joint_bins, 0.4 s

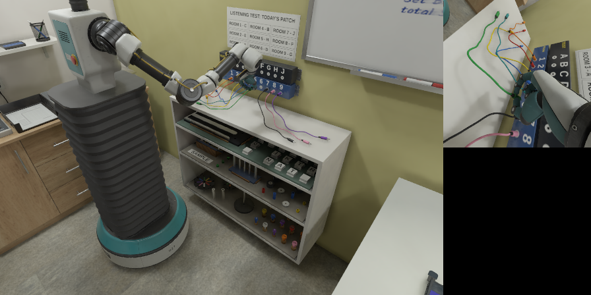R joints 29 40 85 66 -84 -89, 548 -425 980, 45 -19 -87, 20 97 -11, 0, tips 17 36 107, 24 56 110, 6 46 62, -10 44 56, -22 42 51. Torso joints 408. Base. Camera -493 -1199 1549, 59 56 -58, 68 -73 -3

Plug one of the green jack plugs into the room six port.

86 136 184 86 142 229 0 129 131 125 129 125 125 128 127 129 128 128 128 128 128 128 128 128 128 128
